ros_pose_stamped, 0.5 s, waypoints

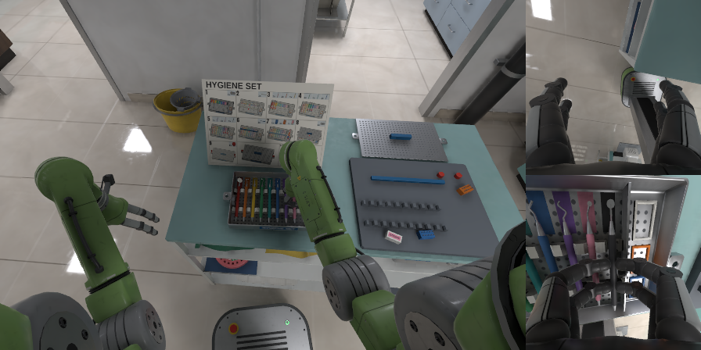R 463 -174 888, -1 -18 -98, -13 -98 17, 4, tips 18 -10 131, 18 10 130, -18 10 130, -18 -10 130. L 381 335 987, 0 0 -100, 0 -100 0, 126, tips 18 74 147, 18 -74 147, -18 -74 147, -18 74 147. Base. Head -6 57. Camera 102 -6 1635, 54 -5 -84, -10 -100 0
right_pose: {position: {x: 0.4627, y: -0.1744, z: 0.8883}, orientation: {x: 0.994, y: -0.066, z: 0.002, w: 0.088}}
right_gripper: {position: 0.0042}
right_thumb: {thumb_x: 0.0185, thumb_y: -0.0102, thumb_z: 0.1306}
right_index: {index_x: 0.0184, index_y: 0.0100, index_z: 0.1304}
right_middle: {middle_x: -0.0184, middle_y: 0.0099, middle_z: 0.1300}
right_ring: {ring_x: -0.0184, ring_y: -0.0099, ring_z: 0.1302}
left_pose: {position: {x: 0.3815, y: 0.3350, z: 0.9873}, orientation: {x: -1.000, y: 0.000, z: 0.001, w: 0.000}}
left_gripper: {position: 0.1261}
left_thumb: {thumb_x: 0.0184, thumb_y: 0.0740, thumb_z: 0.1466}
left_index: {index_x: 0.0184, index_y: -0.0741, index_z: 0.1465}
left_middle: {middle_x: -0.0184, middle_y: -0.0741, middle_z: 0.1465}
left_ring: {ring_x: -0.0184, ring_y: 0.0741, ring_z: 0.1465}
base: {forward: 0.0000, left: 0.0000, turn_left: 0.000}
head: {pan: -0.099, tilt: 1.000}

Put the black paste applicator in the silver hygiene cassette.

right_pose: {position: {x: 0.4626, y: -0.1749, z: 0.8847}, orientation: {x: 0.994, y: -0.066, z: 0.002, w: 0.088}}
right_gripper: {position: 0.0088}
right_thumb: {thumb_x: 0.0185, thumb_y: -0.0126, thumb_z: 0.1306}
right_index: {index_x: 0.0184, index_y: 0.0131, index_z: 0.1304}
right_middle: {middle_x: -0.0184, middle_y: 0.0131, middle_z: 0.1302}
right_ring: {ring_x: -0.0184, ring_y: -0.0122, ring_z: 0.1304}
left_pose: {position: {x: 0.3814, y: 0.3350, z: 0.9873}, orientation: {x: -1.000, y: 0.000, z: 0.000, w: 0.000}}
base: {forward: -0.0001, left: -0.0002, turn_left: 0.000}
